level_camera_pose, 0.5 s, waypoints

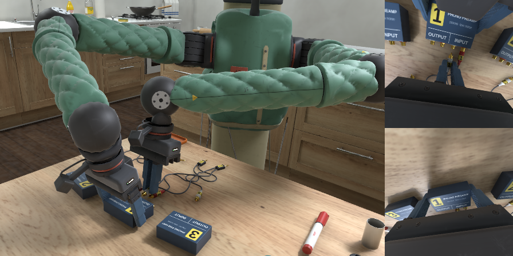R -127 424 585, 16 97 21, -79 0 62, 90. L -80 415 664, -10 99 -14, -79 1 61, 11. Camera 447, 1 37 93, 100 -4 0
R468606396516597521421500562090 L480604416490599486421501561011

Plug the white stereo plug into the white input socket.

R468606396516596521421500562080 L480605416490599486421501561000
